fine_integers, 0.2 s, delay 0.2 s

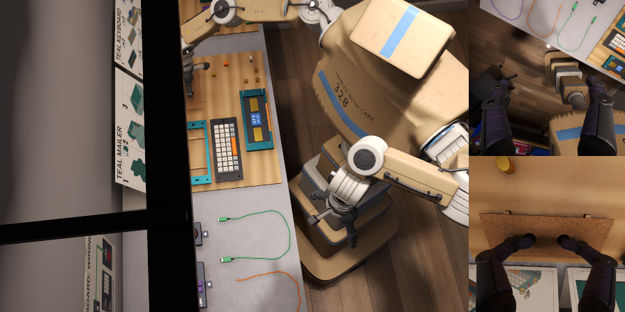R 327 -596 20, -1 0 -100, 47 88 0, 41, tips 0 -29 130, 0 28 130. L 353 207 472, 0 0 -100, 0 -100 0, 126, tips 0 75 146, 0 -74 147. Base. Camera 721 395 1633, -21 -37 -91, -83 56 -3
32676,-59588,2046,-7596,-30392,-4,4117,0,-2929,12956,0,2848,13029,35294,20699,47239,-31412,-2,33,12610,0,7455,14602,0,-7401,14657,0,0,0

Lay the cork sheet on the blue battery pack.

32703,-59656,1531,-7601,-30406,12,4148,0,-2936,12955,0,2871,13031,35296,20697,47235,-31422,-3,20,12610,0,7455,14602,0,-7401,14657,21,14,-2
